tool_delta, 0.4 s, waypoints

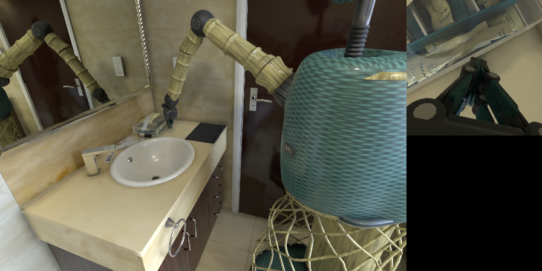R -259 598 1385, -21 89 40, 89 1 46, 0. Base. Camera 634, -2 45 89, 100 4 0

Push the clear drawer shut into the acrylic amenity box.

R493515486500500499540 B500500500
